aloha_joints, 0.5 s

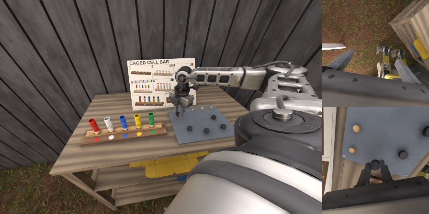R joints 67 89 -74 113 -93 83 -65, 343 -423 55, 0 0 -100, -100 3 0, 24. L joints -4 127 25 106 131 -95 28, 340 331 319, 0 0 -100, 0 -100 0, 110. Torso joints 407. Base. Head -44 38. Camera 102 -60 434, 57 -54 -62, -69 -72 0
[-0.074, 2.221, 0.443, 1.858, 2.291, -1.663, 0.497, 1.00, 1.162, 1.558, -1.291, 1.968, -1.623, 1.452, -1.128, 0.22, 0.407, 0.000, 0.000, 0.000, -0.766, 0.669]

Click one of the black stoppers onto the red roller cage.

[-0.074, 2.218, 0.441, 1.863, 2.288, -1.659, 0.499, 1.00, 1.361, 1.288, -1.234, 1.951, -1.573, 1.716, -0.888, 0.00, 0.409, 0.000, 0.000, 0.000, -0.764, 0.669]
